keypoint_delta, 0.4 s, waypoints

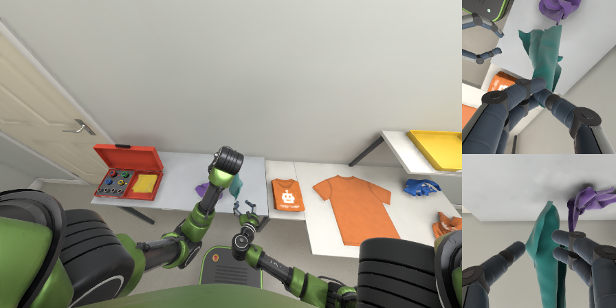R 60 815 269, -21 49 85, -97 0 -24, 32, tips 0 -25 146, 12 24 147, -12 24 147. L 9 613 365, 20 97 15, -39 -6 92, 0, tips 0 2 145, 12 0 146, -12 -2 148. Base. Camera 951, 0 81 59, 100 0 0

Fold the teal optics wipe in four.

R461542497529497499535497515t500500500i500500500m500500500 L499500500t500480489i500515492m500518490
